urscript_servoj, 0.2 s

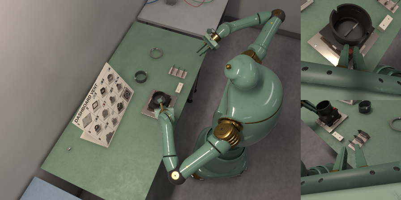R joints 53 114 -55 138 -46 30 -63, 376 -295 176, 51 64 -57, 78 -63 -1, 20. L joints 59 57 -55 128 -127 68 -16, 458 126 88, 35 -60 -72, -87 -50 0, 11. Torso joints 295. Base. Camera 201 756 1406, 23 -43 -87, -91 -40 -4
servoj([0.9247, 1.9905, -0.9585, 2.4151, -0.8112, 0.5227, -1.0975]) # right
rq_move(209) # right
servoj([1.0241, 0.9970, -0.9591, 2.2369, -2.2252, 1.1890, -0.2749]) # left
rq_move(228) # left
set_torso([0.295])
set_base([0.000, 0.000, 0.0000])

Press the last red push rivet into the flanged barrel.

servoj([0.9265, 1.9925, -0.9581, 2.4164, -0.8101, 0.5234, -1.0976]) # right
servoj([1.0330, 0.9951, -0.9606, 2.2383, -2.2217, 1.2042, -0.2742]) # left
rq_move(255) # left
set_base([0.000, 0.000, 0.0001])
